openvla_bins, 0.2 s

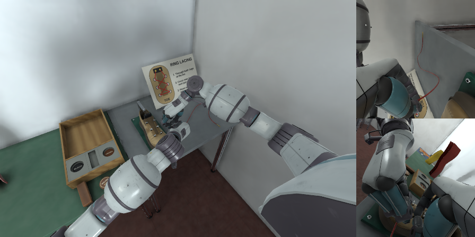R -47 32 800, -24 68 69, -83 23 -51, 0, tips 24 48 133, 28 67 135, 9 56 78. L -30 49 781, -47 -14 87, -83 40 -38, 0, tips 21 -48 153, 25 -68 155, 9 -54 87. Base. Head -23 45. Camera 1536, 0 -70 -71

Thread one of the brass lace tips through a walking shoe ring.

127 128 128 128 128 128 0 128 126 128 128 130 129 128 128 128 127 129 128 128 128 128 0 128 128 128 128 128 128 128 128 127 128 128 128 128 128
